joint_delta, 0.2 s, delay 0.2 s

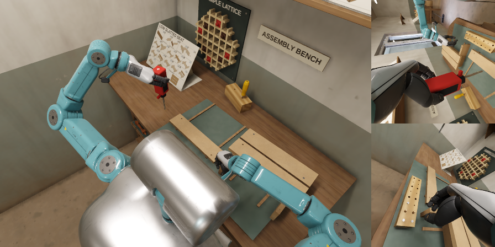R joints 87 22 -83 120 60 -70 43, 383 50 159, -1 0 -100, 54 84 0, 17, tips 15 31 124, 24 63 125, 6 63 125. L joints 119 96 -61 115 124 -76 -73, 379 382 451, 79 5 -62, -7 100 0, 36, tips 16 -21 124, 24 -72 126, 6 -71 125. Torso joints 314. Base. Camera -25 -134 959, 47 44 -77, 69 -73 0

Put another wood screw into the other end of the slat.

R439394439457378499564501t500500500i500500500m500500500 L501499501500500499501485t504464487i498520494m499518493 B500500500
